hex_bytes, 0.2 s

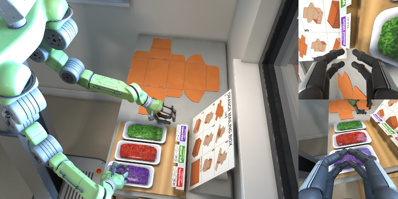R -107 1202 647, 24 61 75, 95 0 -30, 0, tips 18 -8 147, 18 6 147, -18 7 147, -18 -7 147. L 126 1230 959, 76 64 -10, -63 77 9, 18, tips 18 17 147, 18 -17 147, -18 -17 147, -18 17 147. Base. Camera 2104, 1 75 66, 100 -1 0

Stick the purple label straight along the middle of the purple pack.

800800800800800800FFF8008257E28007AD7D78007B77D88008497D880480481F800800800DA7800800800800800800800800800800800800800800800
